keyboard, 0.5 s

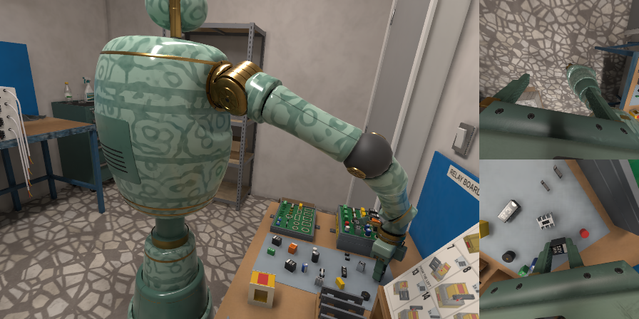R 459 534 609, 1 100 0, 73 0 68, 27. L -306 115 1308, 0 100 -1, 77 -1 -64, 110. Base. Camera 554, 2 32 95, 100 -7 0

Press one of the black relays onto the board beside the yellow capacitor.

R> a2 r52 w5 e1 x27
